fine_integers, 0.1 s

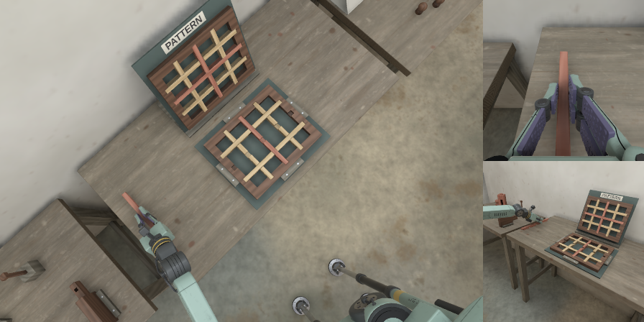R 910 300 49, 84 0 -55, 0 -100 0, 15. Base. Camera 655 91 1162, 14 -14 -98, -70 -72 0
91045,29972,4910,27601,-19,14968,1501,0,0,0

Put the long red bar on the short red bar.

90468,26215,7511,27050,-1673,14668,0,-17,14,0
